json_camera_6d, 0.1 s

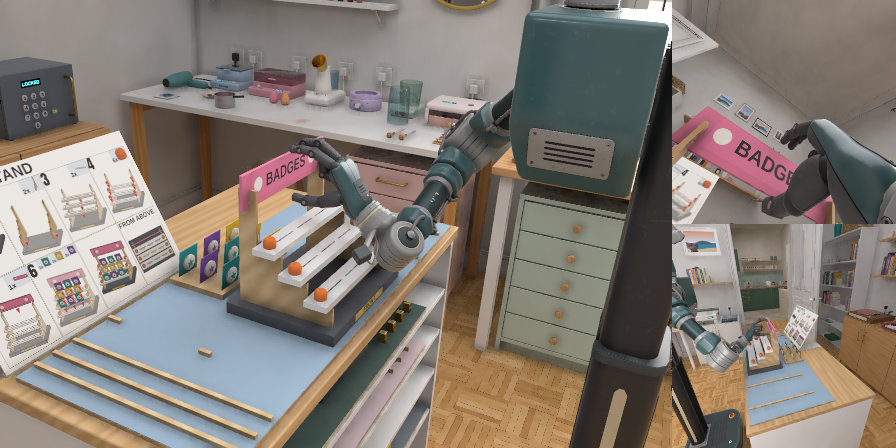R -67 -91 1147, -89 -20 40, 3 -92 -39, 76, tips 15 1 124, 24 92 126, 7 92 126, -10 41 65, -22 39 59. Base. Camera 624, 4 -91 -40
{"arm": {"position": [-0.067, -0.091, 1.147], "rotation": [-0.450, 0.333, -0.829, 0.034, -0.921, -0.389], "gripper": 0.076, "thumb": [0.015, 0.001, 0.124], "index": [0.024, 0.092, 0.126], "middle": [0.007, 0.092, 0.126], "ring": [-0.010, 0.041, 0.065], "little": [-0.022, 0.039, 0.059]}, "base": [0.000, 0.000, 0.000]}

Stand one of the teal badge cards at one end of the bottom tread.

{"arm": {"position": [-0.058, -0.100, 1.135], "rotation": [-0.450, 0.332, -0.829, -0.027, -0.933, -0.359], "gripper": 0.060, "thumb": [0.015, 0.012, 0.124], "index": [0.024, 0.081, 0.126], "middle": [0.007, 0.081, 0.126], "ring": [-0.010, 0.040, 0.066], "little": [-0.021, 0.039, 0.059]}, "base": [0.000, 0.000, 0.000]}
